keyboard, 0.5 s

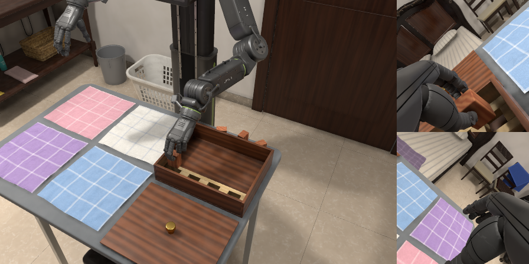R -376 515 989, 0 100 0, -49 0 -87, 81, tips 13 -10 103, 18 89 104, 3 90 105, -11 90 102, -24 88 86. L -74 748 748, -10 98 -19, 48 21 85, 20, tips 12 -23 104, 20 -56 105, 5 -56 105, -9 -36 47, -18 -35 43. Base. Camera 848, 0 66 75, 100 0 0

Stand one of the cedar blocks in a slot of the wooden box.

L> f11 w1 j1 x15
